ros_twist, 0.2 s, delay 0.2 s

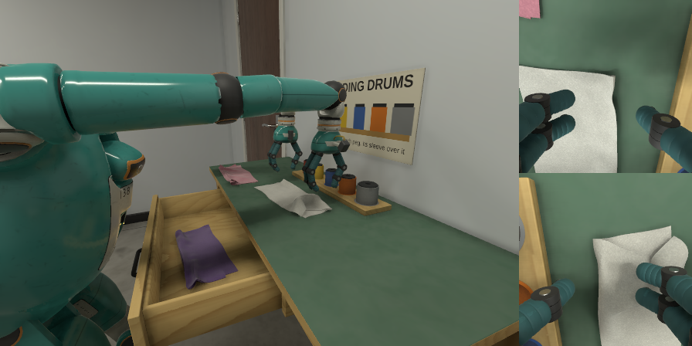R 653 -115 933, -6 0 -100, -100 -1 6, 50, tips 0 -34 146, 12 33 147, -12 33 147. L 642 115 932, -5 2 -100, 100 1 -5, 50, tips 0 34 145, 12 -33 147, -12 -33 147. Base. Camera 275 -661 1160, 31 91 -28, 94 -34 -5

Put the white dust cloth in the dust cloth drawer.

right_twist: {linear: {x: 0.000, y: 0.000, z: -0.058}, angular: {x: 0.00, y: 0.00, z: 0.00}}
right_gripper: {position: 0.050}
right_thumb: {thumb_x: 0.000, thumb_y: 0.000, thumb_z: 0.000}
right_index: {index_x: 0.000, index_y: 0.000, index_z: 0.000}
right_middle: {middle_x: 0.000, middle_y: 0.000, middle_z: 0.000}
left_twist: {linear: {x: 0.002, y: -0.007, z: -0.059}, angular: {x: 0.00, y: 0.00, z: 0.00}}
left_gripper: {position: 0.050}
left_thumb: {thumb_x: 0.000, thumb_y: 0.000, thumb_z: 0.000}
left_index: {index_x: 0.000, index_y: 0.000, index_z: 0.000}
left_middle: {middle_x: 0.000, middle_y: 0.000, middle_z: 0.000}
cmd_vel: {linear: {x: 0.000, y: 0.000}, angular: {z: 0.00}}
